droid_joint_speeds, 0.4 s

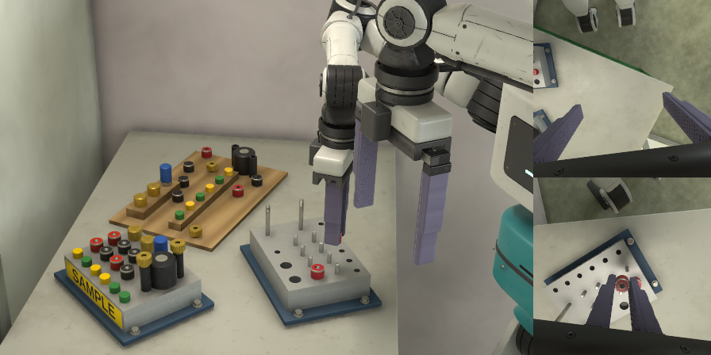R joints 117 65 -106 130 -76 90 -73, 338 -256 129, 0 0 -100, 70 72 0, 21. L joints 139 13 -111 74 -43 98 -125, 437 58 344, 0 0 -100, 0 100 0, 128. Torso joints 317. Base. Camera 946 826 894, -36 -80 -47, -91 40 1

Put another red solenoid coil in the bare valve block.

[-0.12, -0.07, -0.05, 0.06, -0.14, -0.13, 0.11, 0.91, 0.00, 0.01, 0.00, 0.01, 0.00, 0.00, 0.00, 0.00, 0.000, 0.000, 0.000, 0.000]
